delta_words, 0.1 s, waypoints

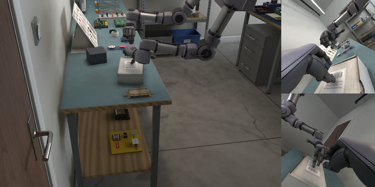R -52 612 1660, 0 67 -74, 0 -74 -67, 12, tips 15 33 125, 22 61 126, 5 60 125, -11 40 66, -27 38 60. L -55 668 1573, -27 77 58, 32 64 -70, 24, tips 11 -12 127, 22 -59 125, 5 -44 75, -11 -40 66, -27 -38 60. Base. Camera 771, 0 51 86, 100 0 0

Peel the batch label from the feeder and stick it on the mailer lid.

R down 1 tipaway 0 close 1t500502500i500500500m500499499r500500500l500500500 L left 1 down 22 away 6 ccw 1 tipright 1 close 19t504480498i500500500m500500500r500500500l500500500 B500500500
